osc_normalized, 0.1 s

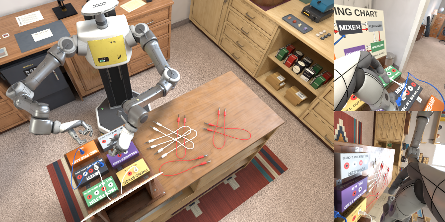R 692 -196 220, 63 53 -57, -64 77 0, 12, tips 17 31 122, 18 71 124, 7 47 80, -11 43 71. L 765 -103 199, -17 -67 -72, -97 25 -1, 12, tips 16 -31 122, 18 -71 124, 7 -47 80, -11 -43 71. Base. Camera 1316 14 1288, -53 17 -83, 28 96 2

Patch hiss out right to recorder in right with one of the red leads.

[0.002, 0.000, -0.001, 0.000, 0.000, 0.000, 0.77, 0.000, 0.000, 0.000, 0.000, 0.000, 0.000, 0.000, 0.000, 0.000, 0.000, 0.000, 0.000, 0.007, 0.009, -0.006, 0.013, -0.001, -0.009, 0.76, 0.000, 0.000, 0.000, 0.000, 0.000, 0.000, 0.000, 0.000, 0.000, 0.000, 0.000, 0.000, 0.000, 0.000, 0.000]
